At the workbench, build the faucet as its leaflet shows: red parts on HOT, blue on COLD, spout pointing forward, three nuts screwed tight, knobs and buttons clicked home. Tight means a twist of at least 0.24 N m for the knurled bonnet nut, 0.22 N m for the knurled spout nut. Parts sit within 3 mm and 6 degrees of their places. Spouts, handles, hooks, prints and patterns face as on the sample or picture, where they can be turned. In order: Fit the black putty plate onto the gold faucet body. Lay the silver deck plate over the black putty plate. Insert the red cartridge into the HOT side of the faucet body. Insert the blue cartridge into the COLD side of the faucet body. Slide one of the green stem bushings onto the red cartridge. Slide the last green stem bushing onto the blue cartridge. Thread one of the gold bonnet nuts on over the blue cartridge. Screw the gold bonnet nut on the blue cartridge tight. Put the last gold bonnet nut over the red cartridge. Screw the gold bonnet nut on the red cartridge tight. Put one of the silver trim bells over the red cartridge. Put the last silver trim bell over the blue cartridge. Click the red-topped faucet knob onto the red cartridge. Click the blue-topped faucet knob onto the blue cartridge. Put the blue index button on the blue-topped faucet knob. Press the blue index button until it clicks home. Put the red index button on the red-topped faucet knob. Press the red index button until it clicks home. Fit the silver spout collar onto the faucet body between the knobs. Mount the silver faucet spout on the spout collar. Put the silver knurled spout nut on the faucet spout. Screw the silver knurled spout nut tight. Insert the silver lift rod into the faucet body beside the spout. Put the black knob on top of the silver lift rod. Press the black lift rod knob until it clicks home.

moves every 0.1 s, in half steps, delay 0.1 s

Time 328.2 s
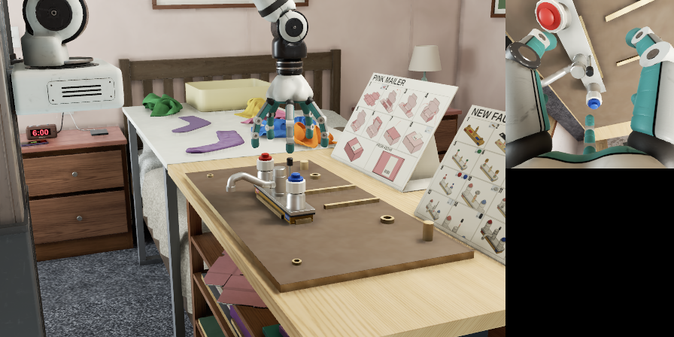C516 R523573570500600500554500416137t500425647i574476647m546563647r454563647l426476647e460433556

Rt500503500i489503500m494492500r507491500l510503500
Rt500504500i489504500m494492500r507491500l510503500
Rt500506500i489504500m494492500r507491500l510503500
Rt500507500i489504500m494492500r507491500l510503500
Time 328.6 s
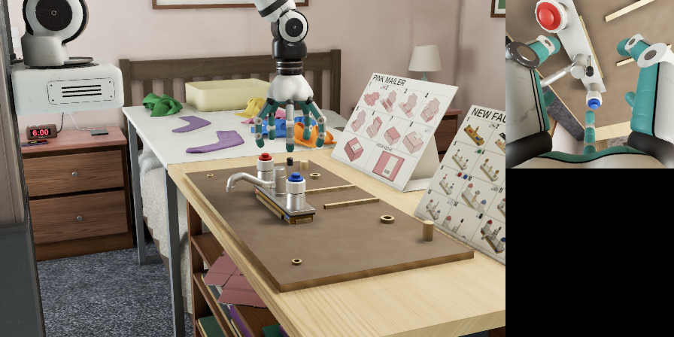C516 R523573570500600500554500416117t500430647i561480647m539553647r462552647l438480647e460433556

Rt500507500i489504500m494492500r507491500l510504500
Rt500508500i489504500m494491500r507490500l510504500
Rt500508500i489504500m494491500r507490500l511504500
Rt500509500i489503500m493491500r507490500l511503500
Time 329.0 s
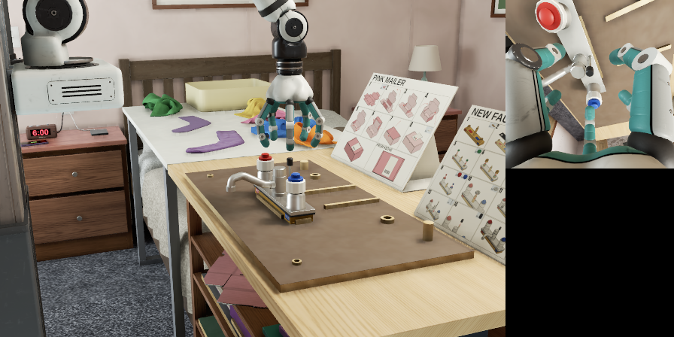C516 R523573570500600500554500416094t500440647i548485647m532544647r470541647l450484647e460433556

Rt500508500i488503500m493491500r507490500l511503500
Rt500509500i488504500m493490500r507490500l511504500
Rt500510499i488504499m493490499r507490499l512504499
Rt500511499i489504499m493490499r507490499l512504499
